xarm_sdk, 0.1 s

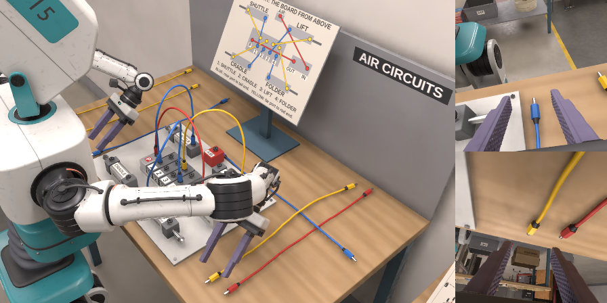R 319 -339 44, -75 -20 -63, 26 -96 0, 61. L 279 306 47, -78 1 -63, 2 100 0, 62. Base. Camera -70 -924 1000, 45 62 -64, 81 -59 0
right.set_servo_cartesian([318.7, -339.3, 44.0, -179.8, 50.8, 15.5])
right.set_gripper_position(408)
left.set_servo_cartesian([278.8, 306.0, 47.2, -179.6, -51.2, 178.7])
left.set_gripper_position(410)
base.move(0.0, 0.0, 0.0)

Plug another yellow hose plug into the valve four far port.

right.set_servo_cartesian([319.0, -338.9, 41.8, -180.3, 51.2, 7.6])
right.set_gripper_position(182)
left.set_servo_cartesian([278.8, 306.1, 47.2, -179.6, -51.2, 178.7])
